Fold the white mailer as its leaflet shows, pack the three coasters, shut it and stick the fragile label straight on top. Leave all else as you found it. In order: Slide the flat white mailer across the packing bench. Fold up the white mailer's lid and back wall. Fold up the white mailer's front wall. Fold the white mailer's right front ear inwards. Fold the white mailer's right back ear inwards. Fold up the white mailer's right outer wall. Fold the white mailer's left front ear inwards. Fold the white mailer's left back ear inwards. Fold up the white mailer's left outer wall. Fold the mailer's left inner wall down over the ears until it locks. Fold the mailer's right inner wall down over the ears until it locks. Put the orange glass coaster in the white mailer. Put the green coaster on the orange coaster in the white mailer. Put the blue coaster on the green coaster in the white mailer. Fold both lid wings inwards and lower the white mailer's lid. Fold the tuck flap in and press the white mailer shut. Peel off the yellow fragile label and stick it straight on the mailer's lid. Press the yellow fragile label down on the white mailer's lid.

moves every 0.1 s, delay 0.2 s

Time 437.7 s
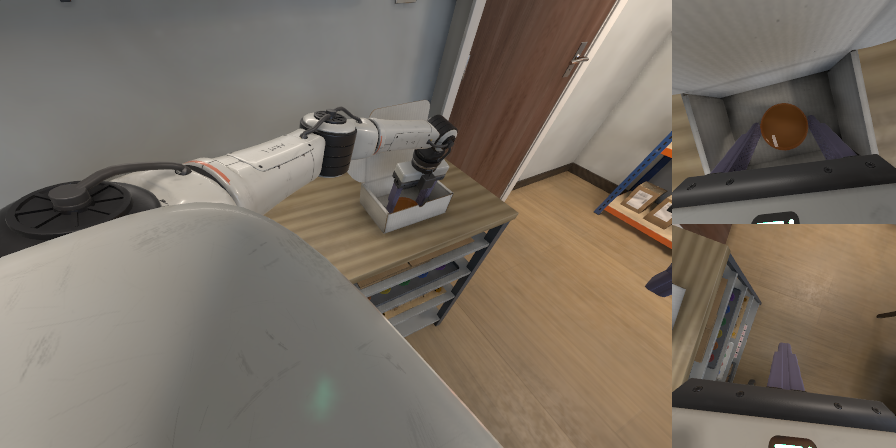C546 R609581296518597513558500418000e592506212 L552636397494598519595500531096e496553343 E554546

L500491500
L500470500
L499453500
L498448499
L491454496499498500500
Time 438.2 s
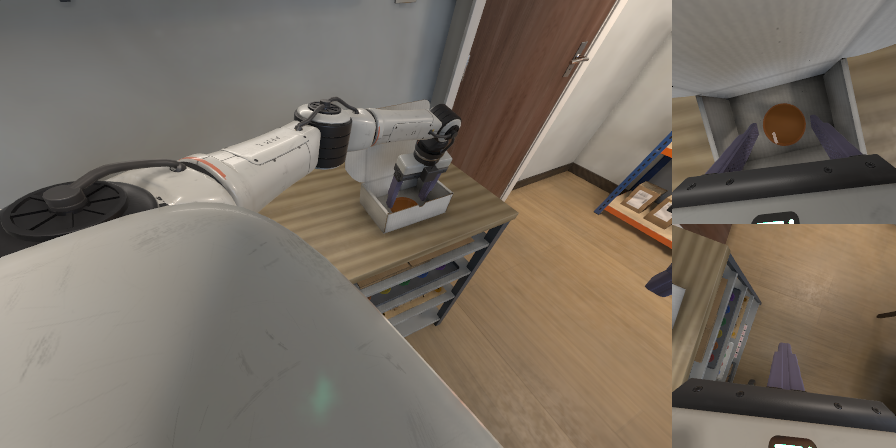C546 R609581296518597513558500418000e592506212 L552624398494598519595500531097e492548346 E554546

L472467488497495499500
L454480481495492499500
L443488478494490499500
L439491476493490499500e434494507
L438493476493489499500e436494501
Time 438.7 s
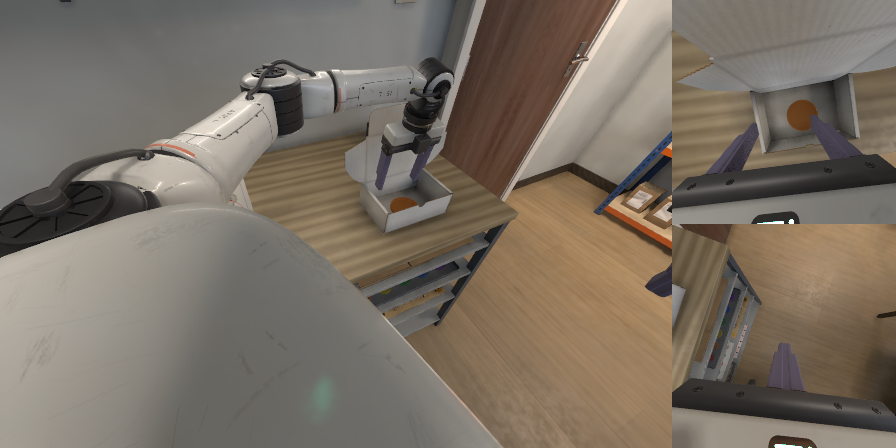C546 R609581296518597513558500418000e592506212 L538608392494599515592500539097e476541352 E554546

L438493479493489499500
L439494483493489499500
L440496488493489500500
L440498494493489500500
L440499503494490500500
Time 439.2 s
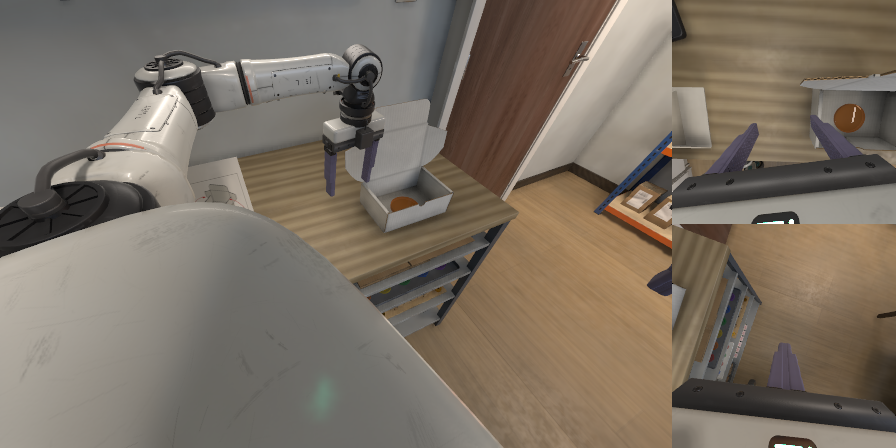C546 R609580296518597513558500418000e592506212 L501603381495600502582503558097e436538349 E554546

L441502513494490501500
L443505522495489502500
L444507529496490502500
L444508532496490502500
L443508533496490502500
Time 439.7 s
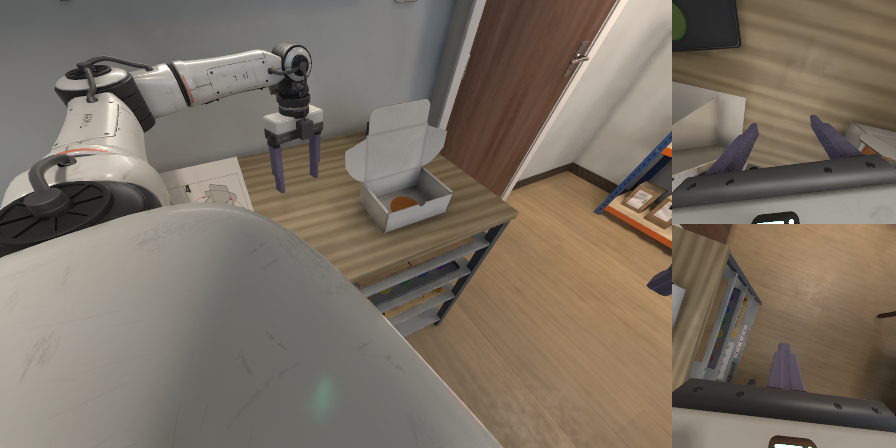C546 R609580296518597513558500418000e592506212 L472604387495600492570509571097e421538343 E554546

L444508532497490502500
L445508531497490502500
L445508528498490502503
L447508522500490503500
L448508517501490504500
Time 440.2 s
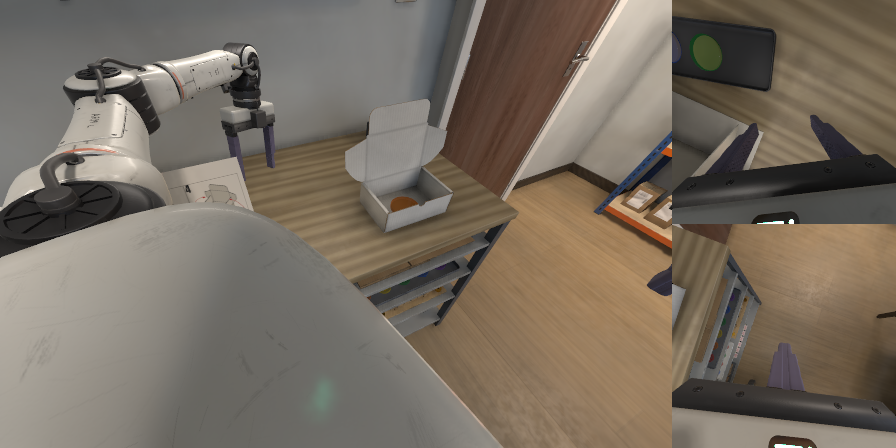C546 R609580296518597513558500418000e591506212 L438609405496598482553518583097e424539344 E554546

L448509510502491504500
L449510503503491505500
L454509494505491505500
L460507487506492504500
Re500500501 L461507479507492505500e448488466
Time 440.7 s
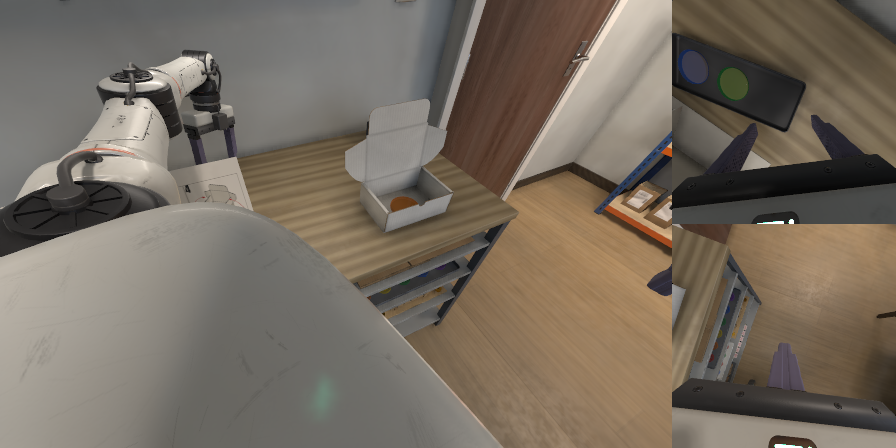C546 R609580296518597513558500418000e591506212 L413613409493598484538518591100e429541346 E554546

L460509472508492506500e447488458
L458511465509491505500e449488450
L453510461510491506500e455487445
L456509463510491506500
L475505477
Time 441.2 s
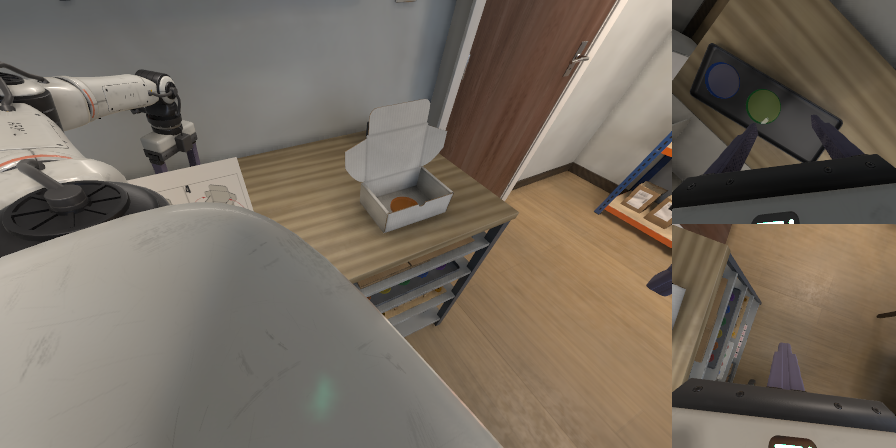C546 R609580296518597513558500418000e592506212 L390618395484599497521506598100e402535327 E554546

hold
L501500501
L500500501500500500500
hold
hold
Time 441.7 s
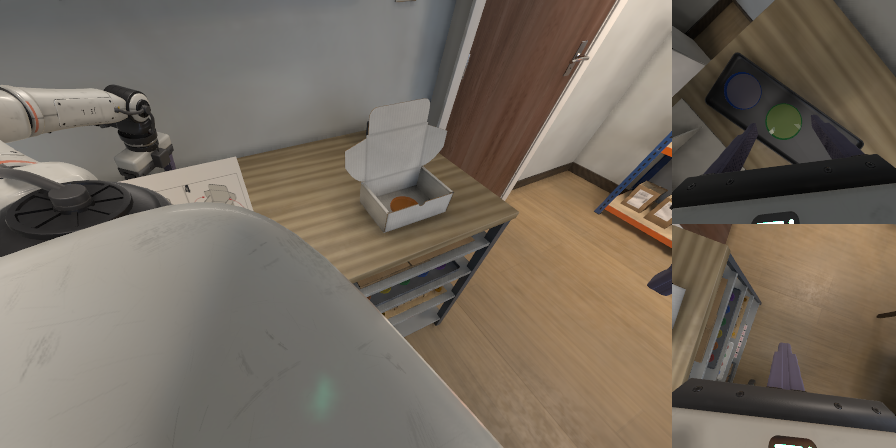C546 R609580296518597513558500418000e591506212 L381620387480598503515500599100e392531313 E554546

L500518500500500500495
L499536500
L499536500
L500525500
L501512500500500500500
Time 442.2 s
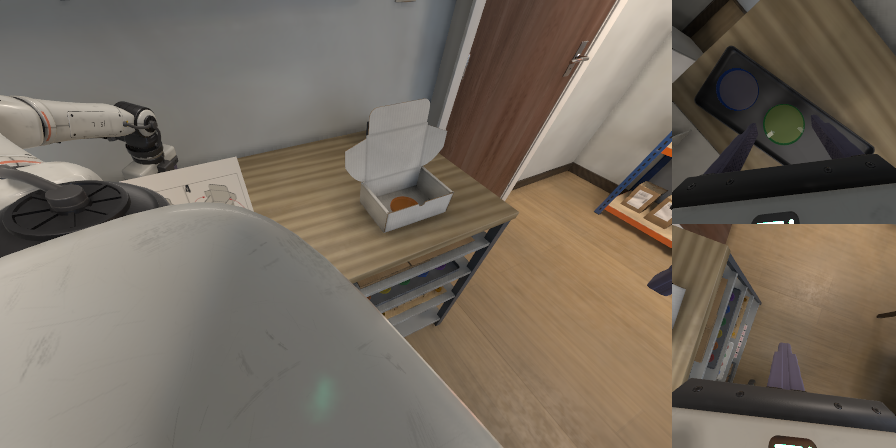C546 R609580296518597513558500418000e592506212 L381630387480598503515500599097e394533315 E554546

Le500504501
L500500500
hold
hold
L500500500500500500478
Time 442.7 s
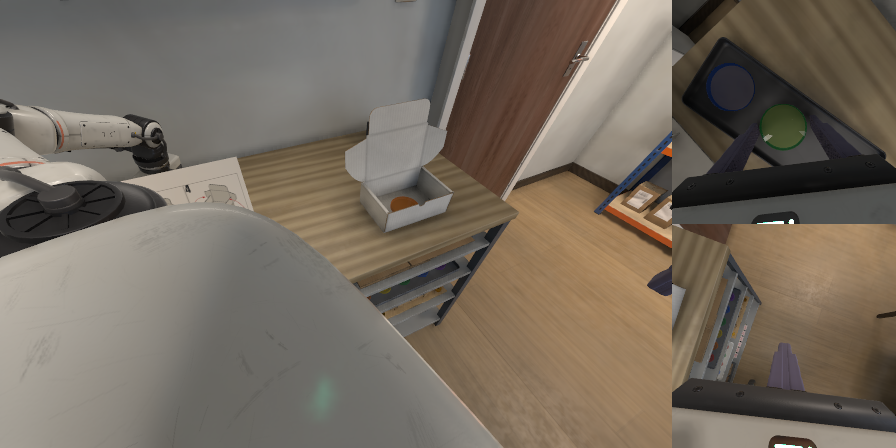C546 R609580296518597513558500418000e591506212 L381635387480598503514500599095e395536317 E554546

hold
hold
hold
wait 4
L500489500
L501477500
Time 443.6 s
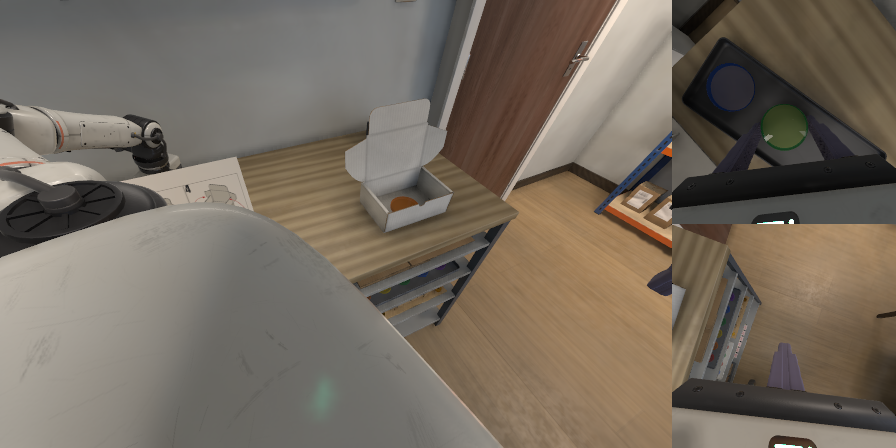C546 R609580296518597513558500418000e592506212 L381635387480598503514500599084e395536317 E554546

L505465499500501500500
L514457500500503500500e494489488
L529454502499506500500e497490493
L544454503499509499500e500490498
L551455502499511499500e502491502
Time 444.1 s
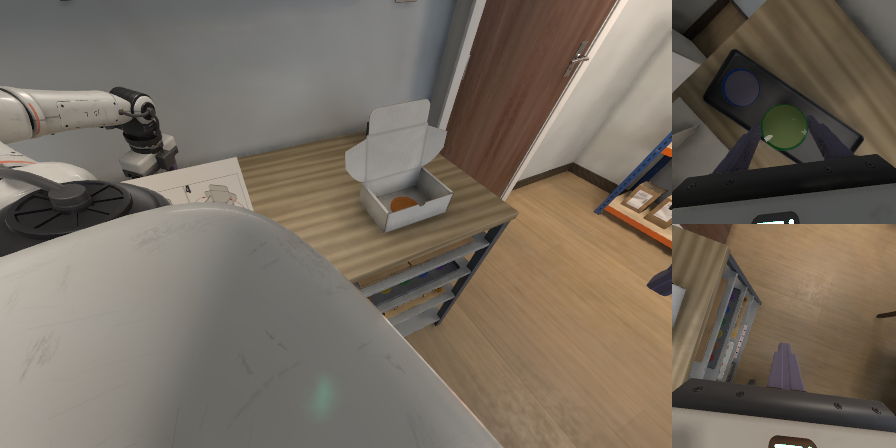C546 R609580296518597513558500418000e592506212 L385618387480598504518500598084e392532313 E554546

L552456502499511499500e504494506
L553458502499511499500e507497512
L554461502499511500500e509500515
L554465501499511500500
L554470499499511499500
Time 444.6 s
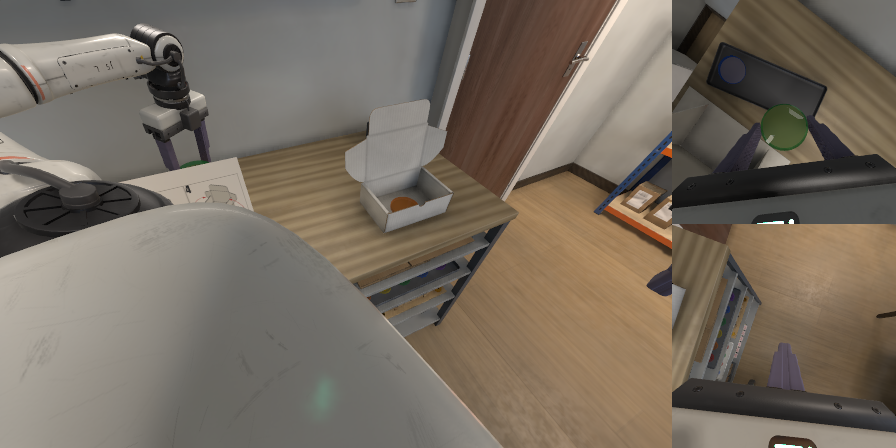C546 R609580296518597513558500418000e592506212 L416592388482598507539501592084e395527316 E554546

L556478497499511499500
L558487496500511499500
L560500494500511500500
L561510492500511500500
L563518490500511499500
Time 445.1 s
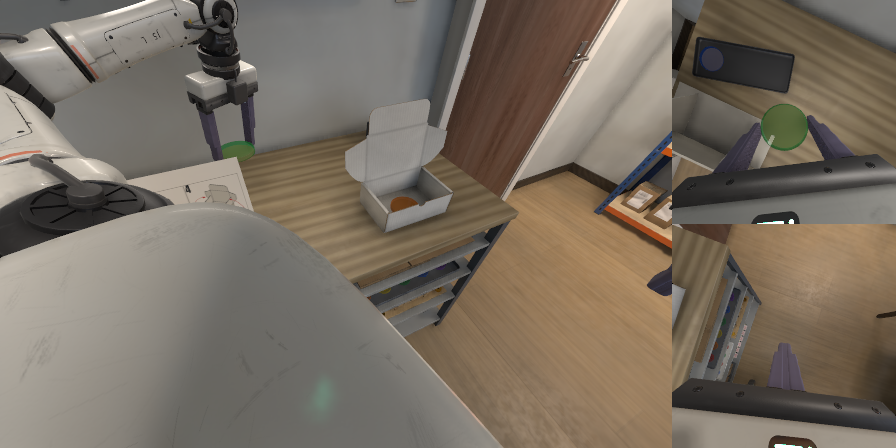C546 R609580296518597513558500418000e591506212 L444582387484598509556501583084e402529326 E554546

L564522489500511499500
L564523489501511499500
L564522490501511499500
L563522492500511500500
L563521495500511500500e549519522
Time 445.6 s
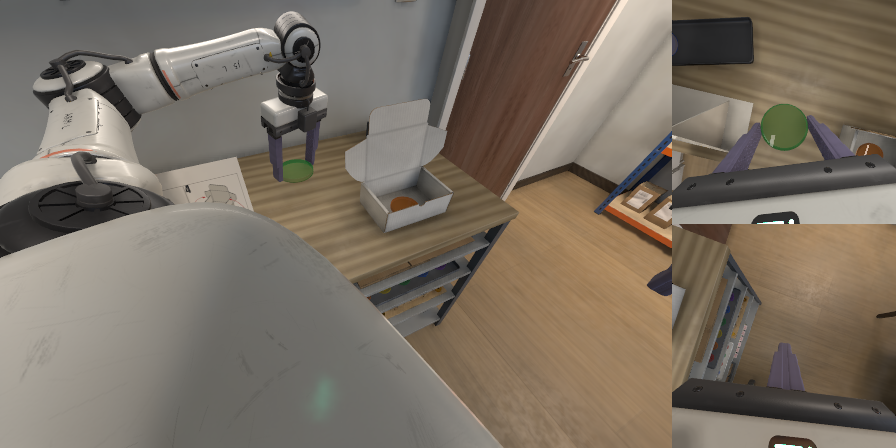C546 R609580296519597513558500418000e591506212 L478593381486598513572501569084e417536340 E554546

L563520498501511499500
L563517502501511499500
L562516508501511499500
L562513515501511499500
L561510523501512499500
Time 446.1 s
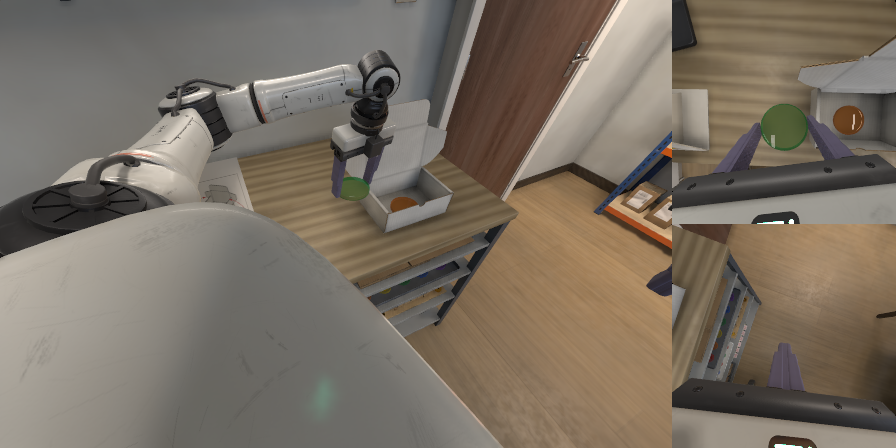C546 R609580296519597513558500418000e592506212 L513604380489598516585501553084e445547351 E554546

L559508529501511500500
L551505530501510499500
L544503527502509499500
L537504524502507499500
L522511515
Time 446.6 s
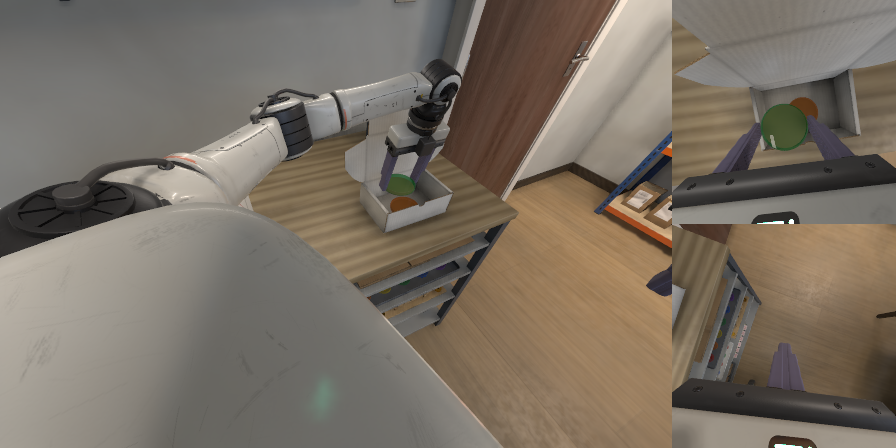C546 R609580296519597513558500418000e591506212 L544609392492598517594501535084e478550350 E554546

L507519507501501499500
L499530503
L498536501
L499534500
L500527500
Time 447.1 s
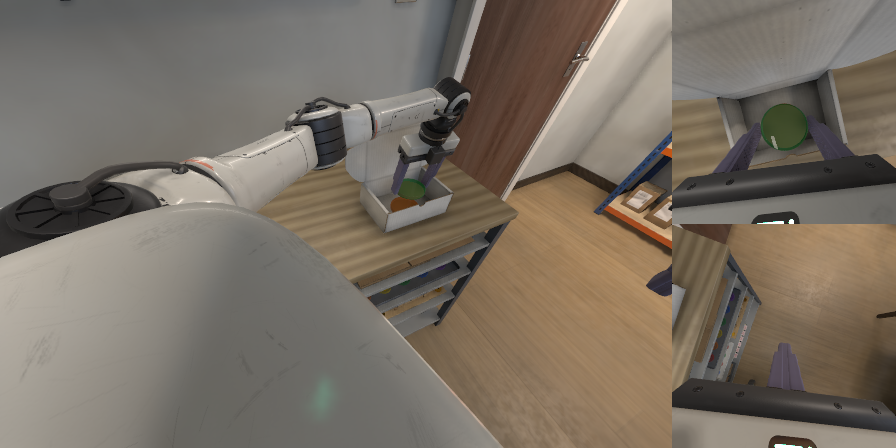C546 R609580296518597513558500418000e592506212 L552620397494598519595500531084e492552345 E554546

L499520501
L499515501
L500508500
hold
hold
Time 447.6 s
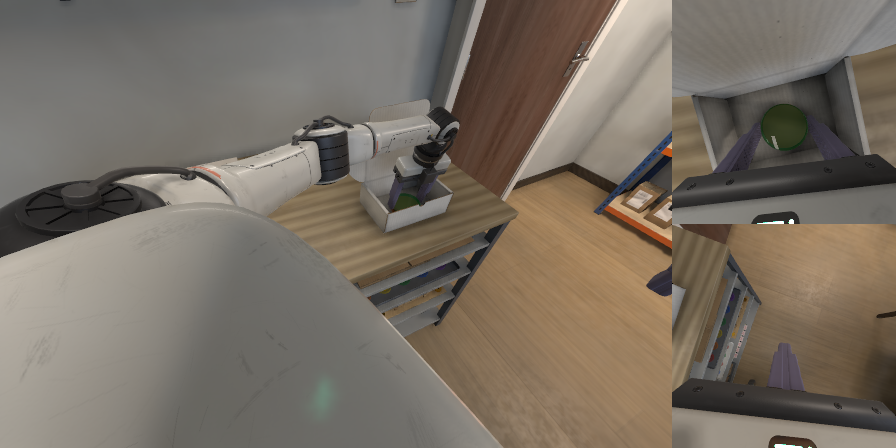C546 R609580296518597513558500418000e592506212 L552632398494598519595500531084e494557343 E554546

hold
L500500500500500500513
hold
hold
hold
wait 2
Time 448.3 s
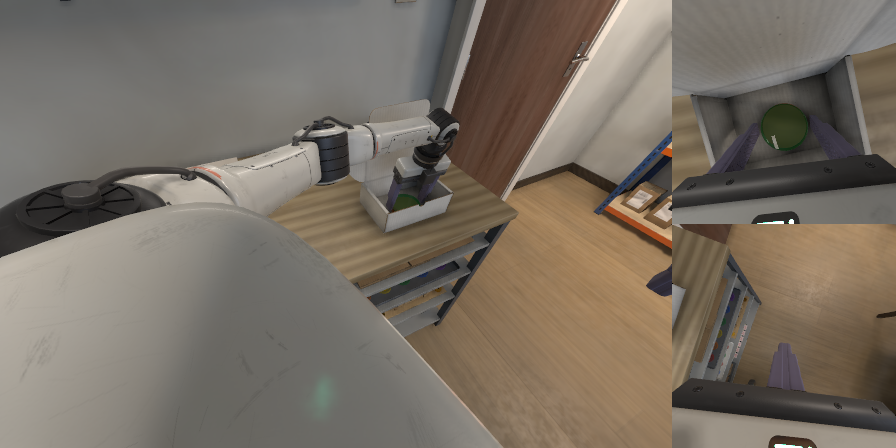C546 R609580296518597513558500418000e592506212 L552632397494598519595500531097e494557343 E554546

L500497500
L500477500
L499456500
L495449498
L487455494499498500500
L470470487498494500500
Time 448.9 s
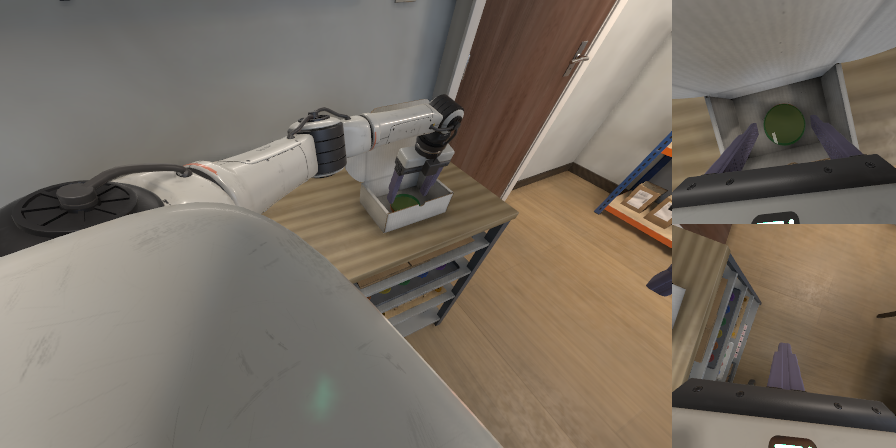C546 R609580296518597513558500418000e591506212 L552622398494598519595500531097e492554345 E554546

L454484480497491500500
L443492477497490500500
L438494476496489500500
L437494477495489500500
L437495480495488500500
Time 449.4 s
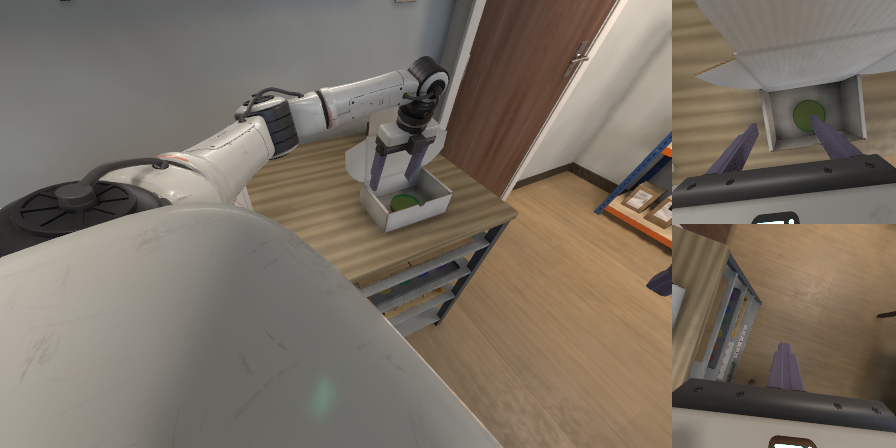C546 R609580296518597513558500418000e592506212 L533607390493598516591500541097e468551352 E554546

L436496485495488500500
L437496491494488500500
L438498499493489499500
L438500507493489499500
L438501516493489500500
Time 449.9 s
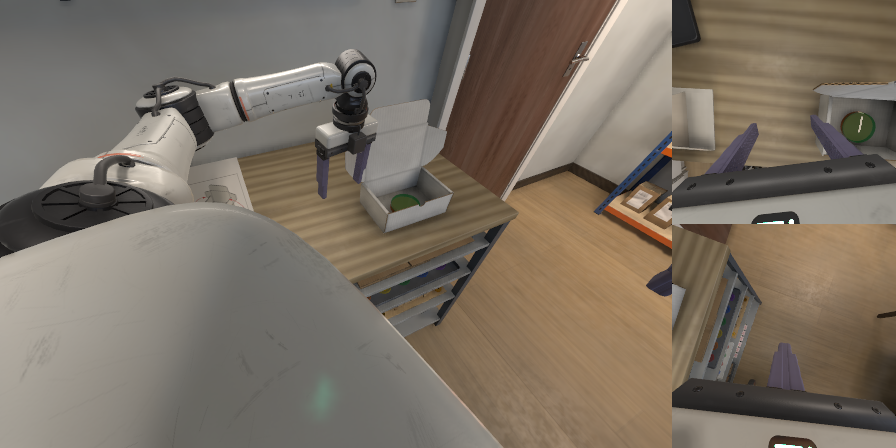C546 R609580296518597513558500418000e592506212 L499604381492599507580502560097e435545349 E554546

L439503524493489500500
L440504525493489500500
L439504523494489500500
L439505519496489501500
L439506514497489501500
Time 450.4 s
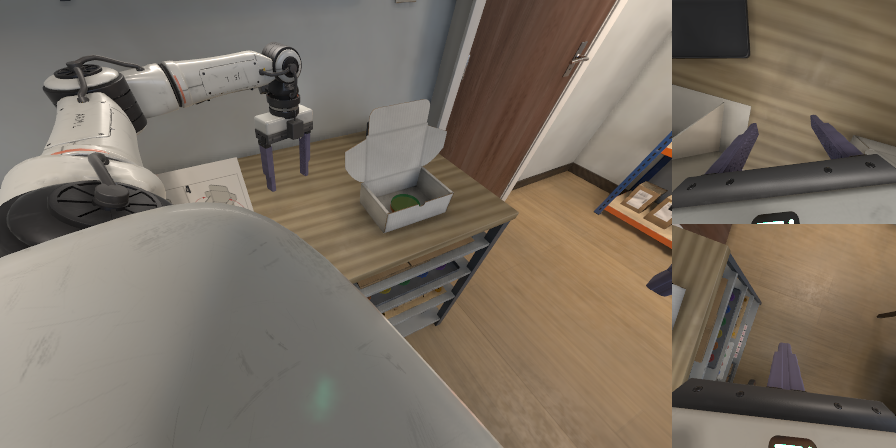C546 R609580296518597513558500418000e592506212 L462605391494599491565511575097e417536340 E554546

L439506506499489502500e484492488
L438507499501489503500
L437509490503489503500
L436510482504488504503
L436509477505488504500e474479468
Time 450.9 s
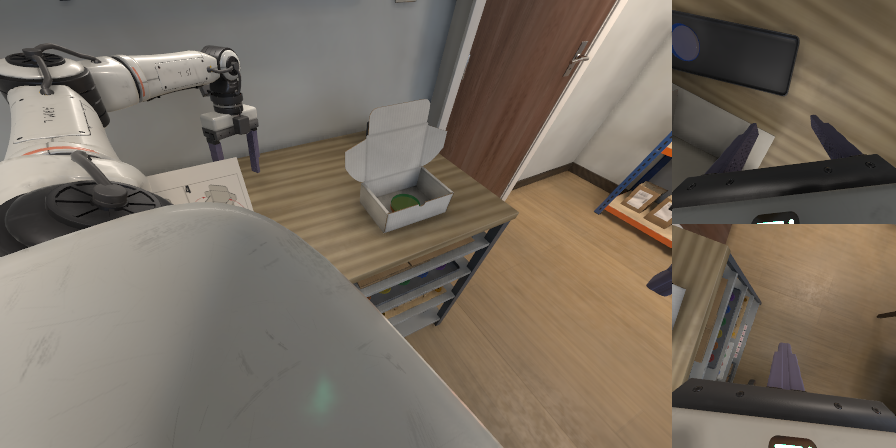C546 R609580296518597513558500418000e592506212 L432608396494599487549515586097e410532335 E554546

L437509476505489504500e477483467
L437510476505489505500e481486469
L436510476505489505500e484489471
L436510476505489504500e486493473
L436510476505489504500e487498475
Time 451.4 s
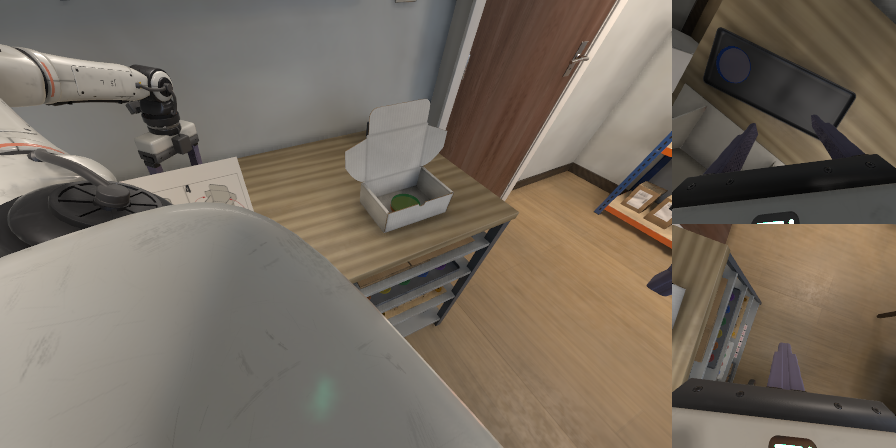C546 R609580296518597513558500418000e592506212 L397614384489599494528509596100e397521318 E554546

L436510476505489505500e489500478
L437510476505489505500e490504481
L456507483503492504500
L482502493
L498500500
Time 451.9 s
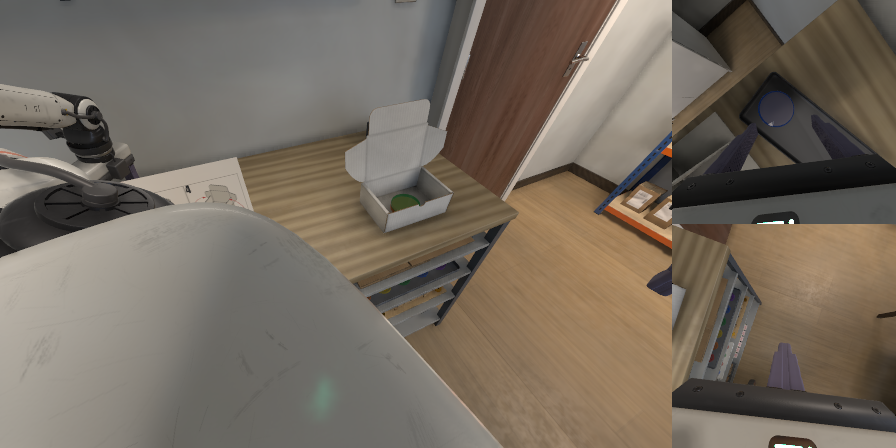C546 R609580296518597513558500418000e592506212 L359620370481598500505500600100e390522304 E554546

L501499500500500500500
L500500500
L500500500
hold
hold
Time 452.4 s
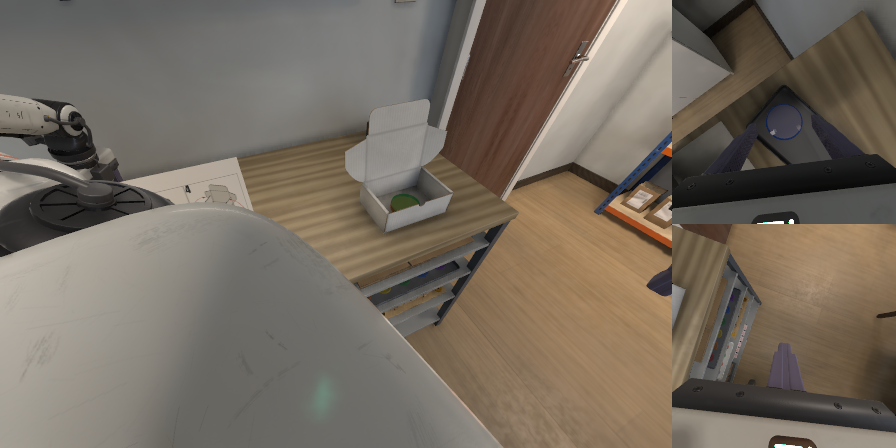C546 R609580296518597513558500418000e592506212 L357620369480598501504500600100e390521304 E554546

L500519500500498500495
L500536500500496500500
L501536501
L500525500
L500512499
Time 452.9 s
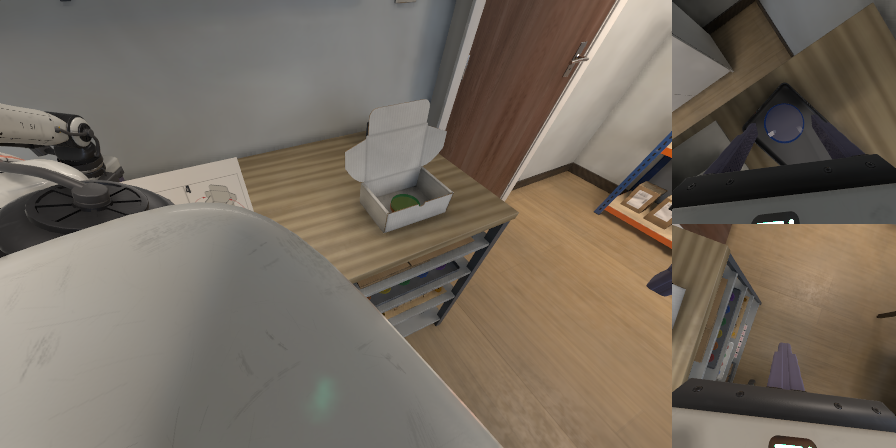C546 R609580296518597513558500418000e592506212 L357630369481598500501500600095e390527308 E554546

hold
L500500500
L500500500500500500478
hold
hold
hold
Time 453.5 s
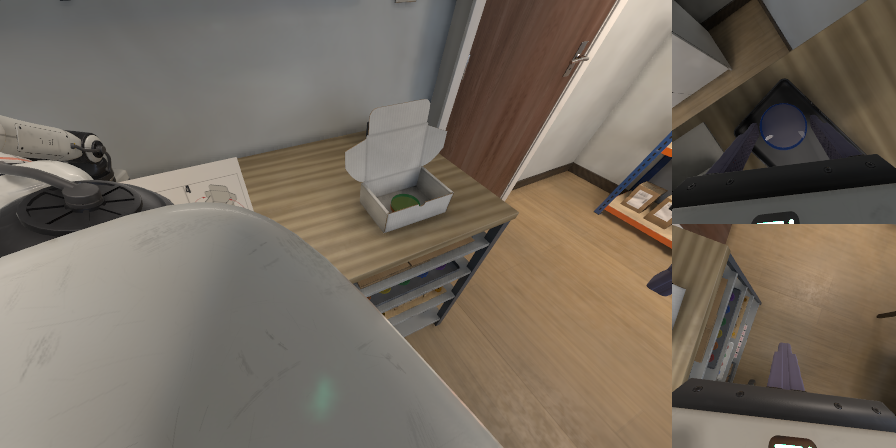C546 R609580296518597513558500418000e592506212 L357635369480598500500500600095e391528309 E554546

hold
hold
L500489500
L501478501e498490492
L505469504499501500500e499488492
L513467510498503499500e502488499
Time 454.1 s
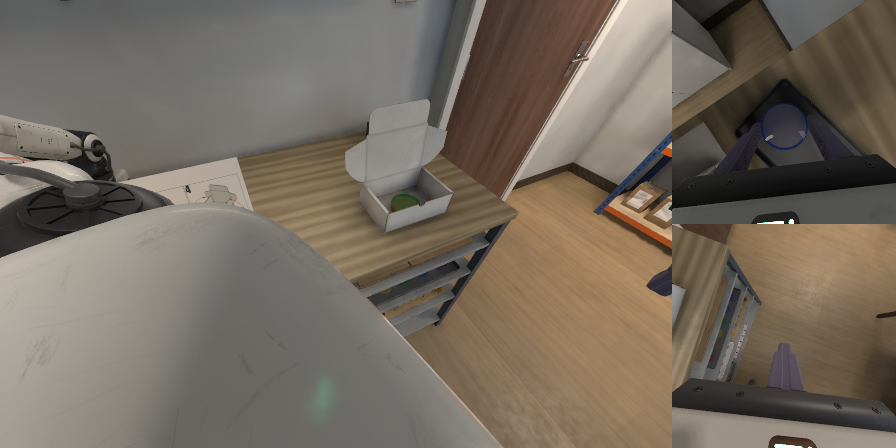C546 R609580296518597513558500418000e592506212 L357632369480598500500500600084e390526307 E554546

L529474523496506497500
L544485536494509495500
L552491542492510495500
L553492543492510495500
L552491541493511495500
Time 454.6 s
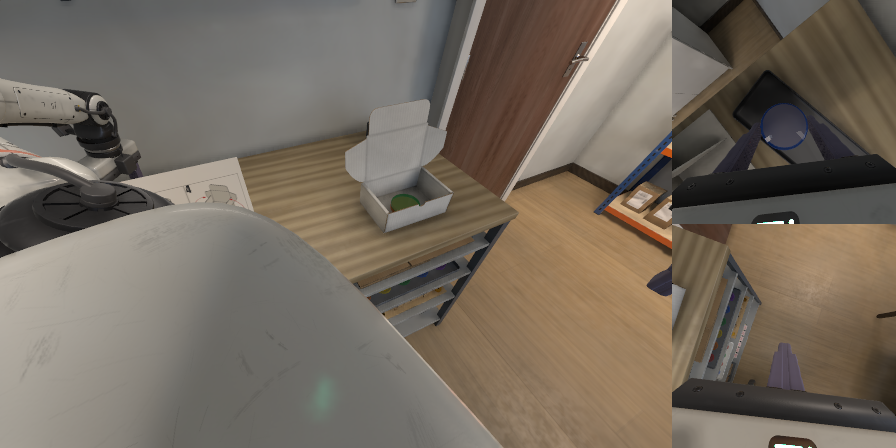C546 R609580296518597513558500418000e592506212 L372619381485599494511507599084e397525319 E554546

L552491538494511495500
L553491534494511495500
L554491530495510495500
L555492523496510496500
L555491516497511496500
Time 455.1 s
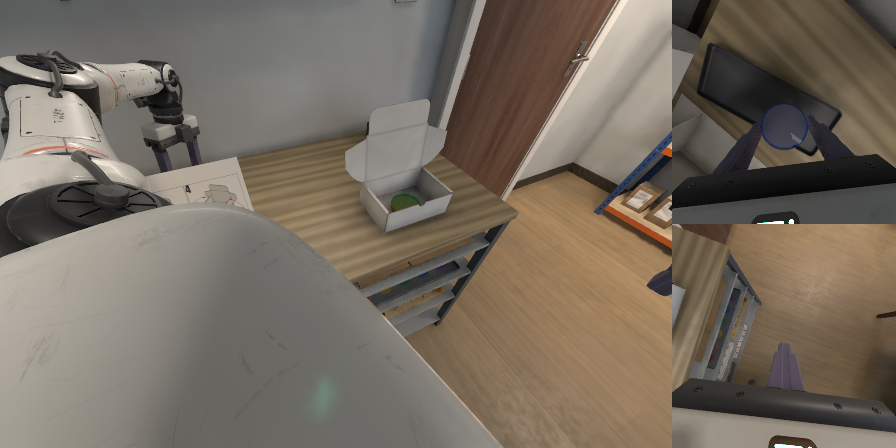C546 R609580296519597513558500418000e592506212 L398614400492598484530518594084e413535337 E554546

L556490507498511497500
L557491498500510497500
L556491487501509497500
L554492479502509497500
L556492475502509497500
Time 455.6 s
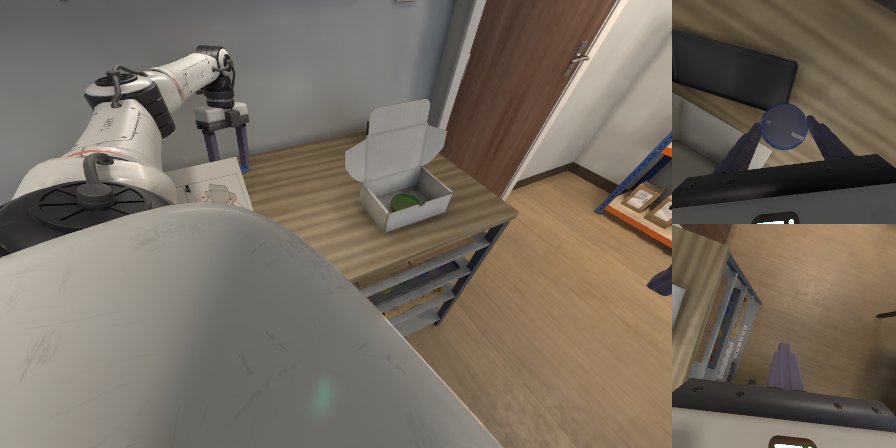C546 R609580296518597513558500418000e591506212 L432609406494598481551519584084e423540344 E554546

L560491473502509497500
L562491473503510497500
L563492473503510497500
L563492474502510497500
Re500500501 L563492476502510498500e521505511
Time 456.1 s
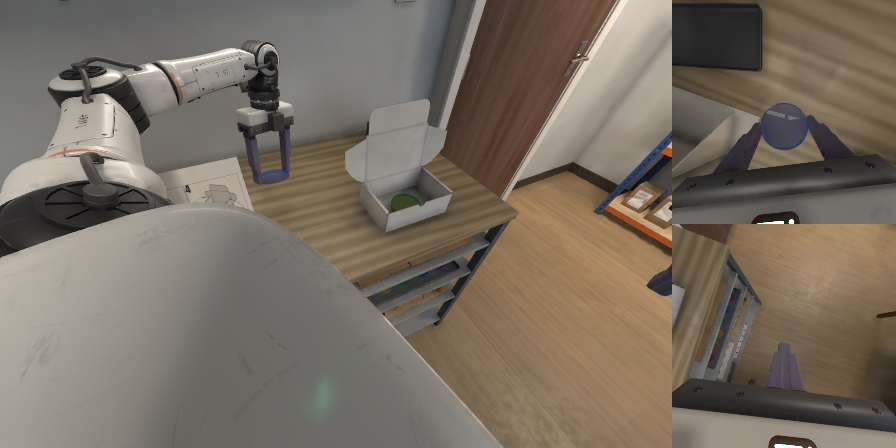C546 R609580296518597513558500418000e591506212 L460605394495599487565513575084e419538342 E554546

L563494479503511498500
L562495483504511498500
L561498488504510499500
L561499495505510499500
L561503503506511500500
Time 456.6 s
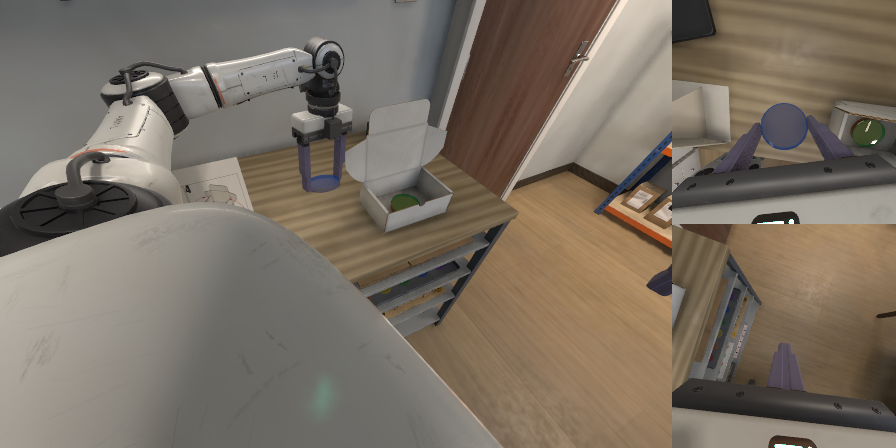C546 R609580296518597513558500418000e591506212 L495602381496600494579507561084e432541348 E554546

L560506512507511501500
L560509521508511501500
L560512528509511501500e563500498
L556513530509510501500
L551512529508509501500
